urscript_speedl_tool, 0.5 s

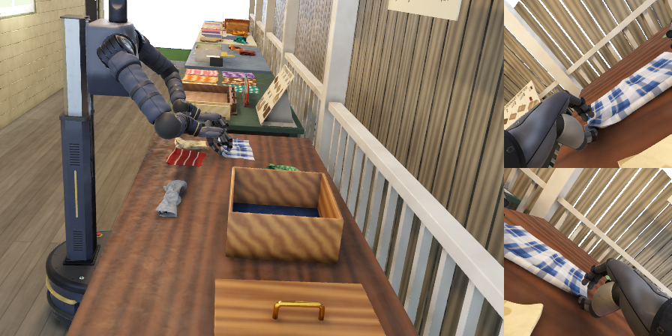R -66 659 2075, 50 87 5, 86 -50 10, 21, tips 15 29 124, 24 65 125, 6 65 125, -10 40 66, -21 39 59. L -91 660 2303, 50 87 5, -86 50 -9, 21, tips 15 -29 124, 24 -65 125, 6 -65 125, -10 -40 66, -21 -39 59. Base. Camera 686, 3 33 94, 100 -8 0

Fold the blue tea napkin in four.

speedl(in_tool([-0.003, 0.005, -0.071, 0.25, 0.03, -0.08]), a=5) # right
rq_move(199) # right
set_thumb([0.000, 0.000, 0.000]) # right
set_index([0.000, 0.000, 0.000]) # right
set_middle([0.000, 0.000, 0.000]) # right
set_ring([0.000, 0.000, 0.000]) # right
set_little([0.000, 0.000, 0.000]) # right
speedl(in_tool([0.002, 0.001, -0.074, -0.25, 0.03, 0.07]), a=5) # left
rq_move(198) # left
set_thumb([0.000, 0.000, 0.000]) # left
set_index([0.000, 0.000, 0.000]) # left
set_middle([0.000, 0.000, 0.000]) # left
set_ring([0.000, 0.000, 0.000]) # left
set_little([0.000, 0.000, 0.000]) # left
set_base([0.000, 0.000, 0.000])
